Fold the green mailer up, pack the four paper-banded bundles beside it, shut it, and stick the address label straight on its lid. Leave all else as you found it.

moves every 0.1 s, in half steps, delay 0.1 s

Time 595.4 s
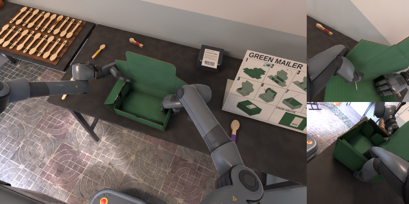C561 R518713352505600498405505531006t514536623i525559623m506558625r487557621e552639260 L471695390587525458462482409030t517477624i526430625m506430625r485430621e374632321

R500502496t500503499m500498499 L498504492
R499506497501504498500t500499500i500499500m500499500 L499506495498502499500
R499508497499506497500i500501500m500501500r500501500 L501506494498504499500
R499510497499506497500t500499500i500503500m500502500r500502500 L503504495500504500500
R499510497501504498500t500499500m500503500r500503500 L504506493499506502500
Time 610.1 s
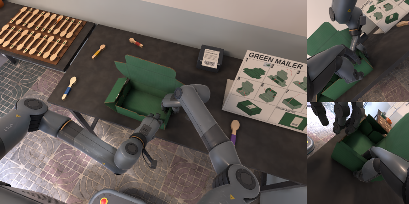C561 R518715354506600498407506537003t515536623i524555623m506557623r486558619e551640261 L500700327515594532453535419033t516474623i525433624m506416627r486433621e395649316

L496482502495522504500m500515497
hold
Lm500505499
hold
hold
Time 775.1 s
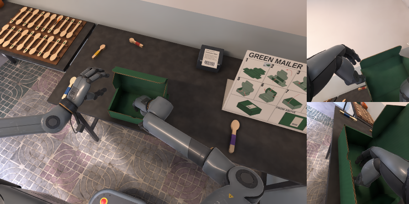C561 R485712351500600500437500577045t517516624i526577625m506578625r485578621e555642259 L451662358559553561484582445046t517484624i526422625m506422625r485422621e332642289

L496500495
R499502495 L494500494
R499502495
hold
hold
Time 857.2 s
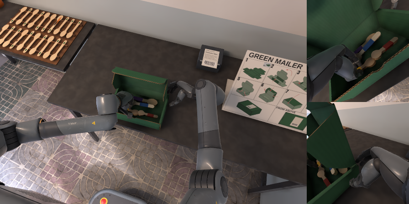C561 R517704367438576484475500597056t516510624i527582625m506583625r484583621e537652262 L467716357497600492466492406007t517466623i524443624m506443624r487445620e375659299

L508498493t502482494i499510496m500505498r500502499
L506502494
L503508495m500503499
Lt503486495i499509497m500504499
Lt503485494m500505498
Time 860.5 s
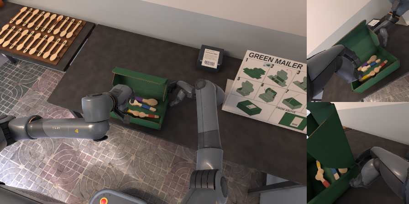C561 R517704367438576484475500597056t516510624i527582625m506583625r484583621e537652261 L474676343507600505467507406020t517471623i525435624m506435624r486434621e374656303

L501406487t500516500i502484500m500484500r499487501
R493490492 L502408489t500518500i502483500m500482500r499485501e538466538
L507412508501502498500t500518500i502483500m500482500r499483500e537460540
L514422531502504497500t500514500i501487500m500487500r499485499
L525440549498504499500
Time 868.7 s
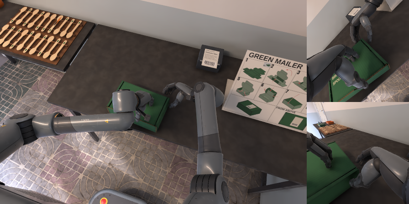C561 R516703365438577484474500597056t516510624i527583625m506583625r484583621e537654259 L487698346494599488454487412080t517502624i528405624m506406625r483405621e390657305

L499512497496502502500
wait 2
Lm500497501
L499512497
hold
Lm500496501
hold
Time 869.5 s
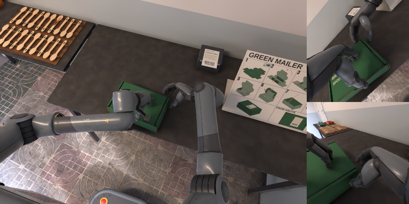C561 R516703365438577484474500597056t516510624i527583625m506583625r484583621e537654259 L487698346494599488453487412080t517502624i528405624m506405624r483405621e390657305

R498494499
Lm500496501
hold
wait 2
R525476493t500505500i499494500m500494500r501494500 L497476498t500496500i499507500m500505501r501506500
R552460493504502498500t500511500i499489500m500489500r501489500 L490446501496502502500t500490499i499512500m500512500r501512500
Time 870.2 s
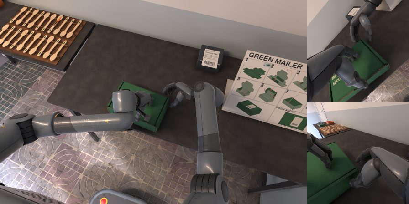C561 R516703365438577483474500597056t516510624i527583625m506583625r484583621e537654259 L487698346493599488454486413080t517501624i528406624m506404625r483405621e390657305

R563456499508510491500t501504500i500498500m500499500r501494500 L474448508500514500500t500489500i499513500m500511500r501512500
R555458504513518482500t502517497i499491499m500495499r501494500 L457474510501526498500t500489500i499513500m500511500r501512500
R549458507517520478500t500502500i500497500m500497500 L446490513502532497500t500489500i499505500m500510500r500505500
R548464509517522478500i500499500m500498500 L442496517503534495500i500505500m500505500r500505500
R551468511516522477500t500511498i499493499m500495499 L442500517503534495500t500498500m500504500r500504500
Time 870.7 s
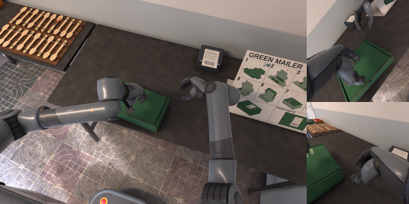C561 R533692368448585499487493599033t517523623i526572625m506573625r485572621e544652253 L478688349493599490437487423046t517485624i526423625m506422625r485421621e381654307

R553470512516522477500t499500500i500499500m500499500 L446500517502534497500t500502500i500500501m500501500
R550478513516522477500t500498500i500501500 L446498517504534498500t500495499i500503499m500504499e458468508
R545484514517522478500 L444498516505534496500t500498500i500501500m500501500e461466508
R538488515516522479500 L443498515503534495500t500495500i500504500m500502500
R538490515516522479500 L443498515502534497500t500500501i500499500m500499500
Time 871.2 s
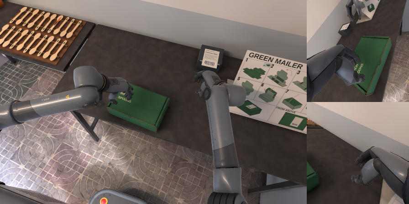C561 R548686373470593521505480598033t517522623i526572624m506572625r485572621e548652247 L463688355495600495415493447040t517481623i526426625m506425625r485425621e363647305

R537490516516520477500 L443500515502534497500i500499500
R537492516516520477500 L444500516502534497500t500501500
R537492516517522478500 L444498516502534497500
R537492516517522478500 L444498516502534497500
R537492516516522477500 L442498517503534495500
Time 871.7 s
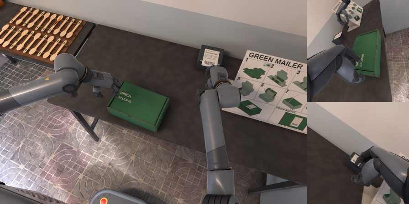C561 R560683379496592538518463591034t517522623i526572624m506572625r485572621e545656246 L448687360498600498403497477040t517481624i526425625m506425624r485425621e351639303

R535492515515520478500 L445498515503532495500
R518498508510512487500 L468500507501520498500
L490500501500508500500
L499500497
R500502496
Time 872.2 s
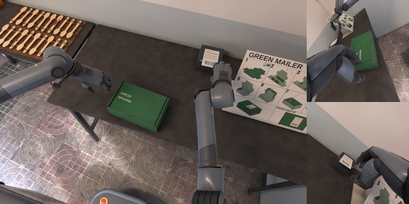C561 R566681383512588545523453585034t517522623i526572624m506572625r485572621e538660248 L439686364501600500400501497040t517481624i526425625m506425624r485425621e347635302

hold
hold
R496500495 L497502498
R496500495 L495502497
hold
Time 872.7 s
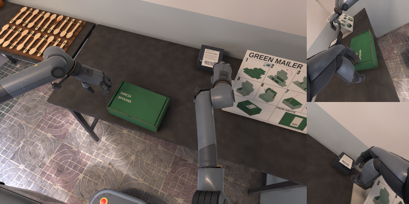C561 R566681383512588545523453585034t517522623i526572624m506572625r485572621e538660248 L439686364500600499400500497040t517481624i526425625m506425624r485425621e347635302

hold
hold
B504500500
B516500500
B529500500
B535500500
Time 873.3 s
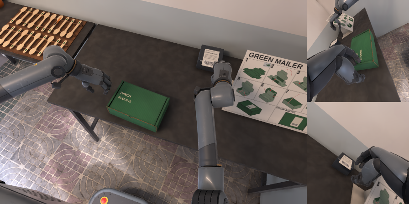C561 R567680384512588546523453585034t517522623i526572624m506572625r485572621e539660251 L439686365501600500400501497040t517481624i526425625m506425624r485425621e348635305

B532500502
L499500497 B521500503
R494492487501500498500
hold
hold
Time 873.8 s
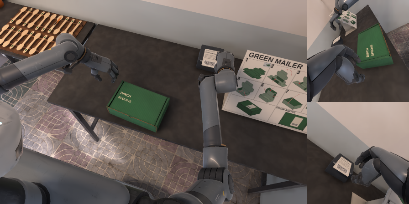C561 R572682399512589544524454586034t517522623i526572624m506572625r485572621e543660262 L445687380500600499400500497040t517481624i526425625m506425624r485425621e352635317

hold
hold
hold
hold
hold
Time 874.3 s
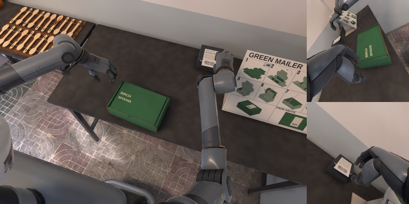C561 R571682398512589545523454586034t517522623i526572624m506572625r485572621e543660263 L444687379500600499400500497040t517481624i526425625m506425624r485425621e352635317

hold
hold
R501502498 L501502498
hold
Re496494535 L499498495500500500500e526516522
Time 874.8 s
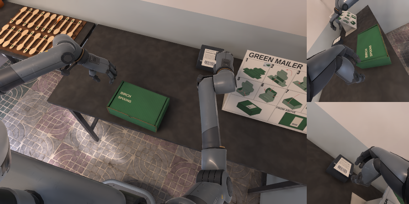C561 R571681397513588545523453585034t517522623i526572624m506572625r485572621e543660263 L444686378500600499400500497040t517481624i526425625m506425624r485425621e352635317

Re498502536 Le525522524
Re500506537 Le525526524
Re501506538 Le525528524
Re504508537 Le525530524
R498498496e504512537 Le524532526
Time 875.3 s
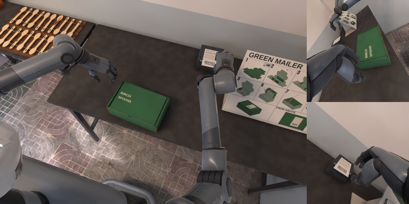C561 R571681397513588545523453585034t517522623i526572624m506572625r485572621e544664263 L444686378500600499400500497040t517481624i526425625m506425624r485425621e351638317

Re503514539 L498498496e524534526
Re501514538 Le524536526
Re501514538 Le524534526
Re501514538 Le526536527
Re502514536 Le526536527
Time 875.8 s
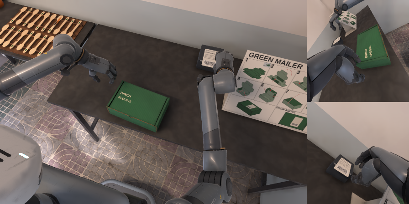C561 R571680397513588545523453585034t517522623i526572624m506572625r485572621e547672264 L444686378500600499400500497040t517481624i526425625m506425624r485425621e350645319

R500502496e502514536 L498500496e526536527
Re500512537 L498502496e527534525
Re498508536 Le527530525
Re496504535 Le525526524
R499502497e495502532 Le526524522
